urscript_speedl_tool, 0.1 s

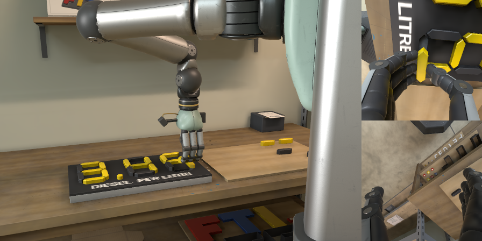R 587 148 951, 0 100 0, -96 0 29, 126, tips 0 -75 145, 23 74 147, 0 74 147, -23 74 147. L 20 349 1025, -1 100 0, -33 0 95, 12, tips 0 15 144, 23 -14 146, 0 -14 146, -23 -14 147. Base. Camera 425, 0 23 97, 100 1 0

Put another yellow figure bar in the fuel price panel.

speedl(in_tool([0.000, 0.000, 0.000, 0.00, 0.00, 0.00]), a=5) # right
rq_move(0) # right
set_thumb([0.000, 0.000, 0.000]) # right
set_index([0.000, 0.000, 0.000]) # right
set_middle([0.000, 0.000, 0.000]) # right
set_ring([0.000, 0.000, 0.000]) # right
speedl(in_tool([0.050, 0.002, 0.040, 0.00, 0.00, 0.00]), a=5) # left
rq_move(255) # left
set_thumb([0.000, 0.000, 0.000]) # left
set_index([0.000, 0.000, 0.000]) # left
set_middle([0.000, 0.000, 0.000]) # left
set_ring([0.000, 0.000, 0.000]) # left
set_base([0.000, 0.000, 0.00])
